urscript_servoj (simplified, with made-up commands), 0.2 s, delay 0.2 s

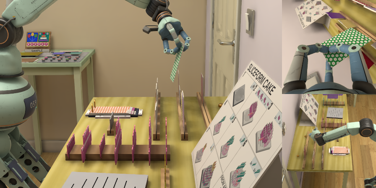R joints 2 38 73 -70 56 -43, 669 -215 240, 32 -79 -52, 30 61 -74, 3, tips 0 -10 133, 9 3 133, -7 4 143. Torso joints 258. Base. Camera 602 -1570 463, -5 96 -27, 100 5 -2
servoj([0.0263, 0.6688, 1.2676, -1.2200, 0.9829, -0.7436])
rq_move(250)
set_thumb([0.000, -0.010, 0.133])
set_index([0.009, 0.003, 0.133])
set_middle([-0.007, 0.004, 0.143])
set_torso([0.258])
set_base([0.000, 0.000, 0.0000])

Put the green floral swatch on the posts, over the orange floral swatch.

servoj([-0.0302, 0.6903, 1.2129, -1.0726, 1.1971, -1.0392])
rq_move(255)
set_thumb([0.000, -0.009, 0.133])
set_index([0.008, 0.004, 0.133])
set_middle([0.000, 0.000, 0.139])
set_base([0.000, 0.000, -0.0003])
